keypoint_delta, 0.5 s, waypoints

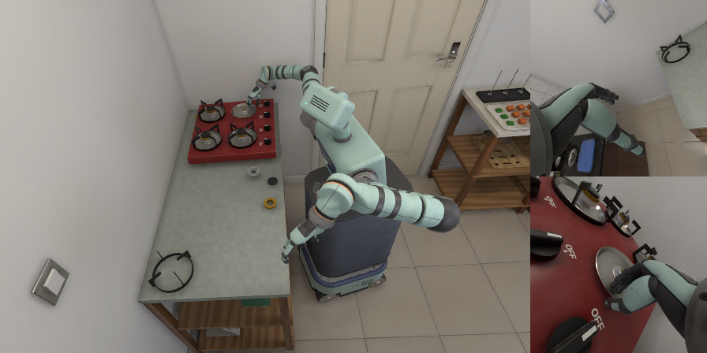R -164 1043 1533, -10 99 -6, -86 -12 -49, 18, tips 13 24 104, 20 54 106, 5 54 105. L 25 733 411, 0 100 0, 87 0 50, 81, tips 13 10 103, 18 -89 104, 3 -90 105. Base. Camera 1118, -7 73 68, 100 9 0

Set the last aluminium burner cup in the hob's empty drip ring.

R499462488520504514482498487t500487500i500514500m500514500 L500500500 B500500500
